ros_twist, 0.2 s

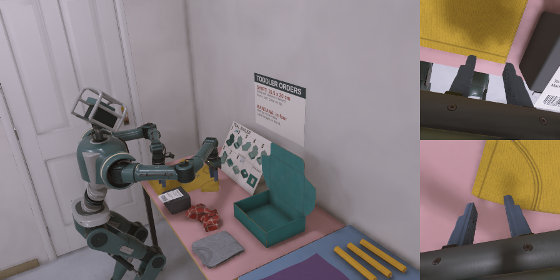R 535 -255 75, 0 1 -100, 6 100 1, 38. L 272 -144 85, -1 -2 -100, -5 -100 2, 38. Base. Camera -291 -1728 1055, 44 80 -41, 85 -51 -8

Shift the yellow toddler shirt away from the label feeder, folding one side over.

right_twist: {linear: {x: 0.000, y: 0.000, z: 0.000}, angular: {x: 0.00, y: 0.00, z: 0.00}}
right_gripper: {position: 0.038}
left_twist: {linear: {x: -0.021, y: -0.030, z: -0.052}, angular: {x: 0.11, y: -0.04, z: -0.01}}
left_gripper: {position: 0.038}
cmd_vel: {linear: {x: 0.000, y: 0.000}, angular: {z: 0.00}}
